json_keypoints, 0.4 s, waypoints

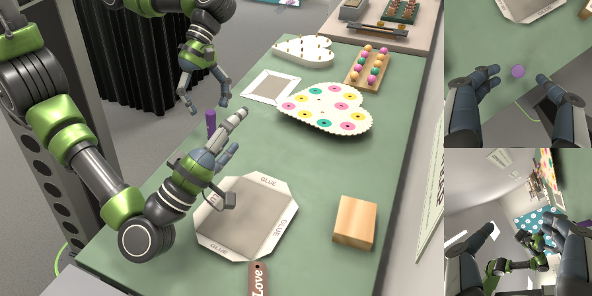R 487 -158 190, 24 97 10, -33 18 -93, 80, tips 0 -49 146, 12 47 147, -12 48 147. L 355 23 105, 32 -33 -89, -72 -69 0, 59, tips 0 39 146, 12 -37 147, -12 -37 147. Base. Camera 673 -654 601, -30 70 -65, 93 36 -3
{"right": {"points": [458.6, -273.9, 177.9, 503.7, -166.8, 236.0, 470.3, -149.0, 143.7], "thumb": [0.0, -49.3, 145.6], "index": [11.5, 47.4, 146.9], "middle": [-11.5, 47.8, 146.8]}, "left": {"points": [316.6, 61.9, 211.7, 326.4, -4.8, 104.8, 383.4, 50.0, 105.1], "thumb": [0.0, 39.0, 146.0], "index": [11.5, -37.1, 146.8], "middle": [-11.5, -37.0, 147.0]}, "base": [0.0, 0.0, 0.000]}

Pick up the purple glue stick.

{"right": {"points": [459.2, -274.0, 177.5, 504.4, -166.9, 235.7, 470.9, -149.2, 143.2], "thumb": [0.0, -49.5, 145.6], "index": [11.5, 47.8, 146.9], "middle": [-11.5, 48.1, 146.8]}, "left": {"points": [323.4, 54.4, 190.6, 346.0, -0.2, 83.9, 377.6, 30.2, 84.1], "thumb": [0.0, 19.6, 146.1], "index": [11.5, -18.3, 146.9], "middle": [-11.5, -18.1, 147.1]}, "base": [0.1, 0.0, 0.000]}
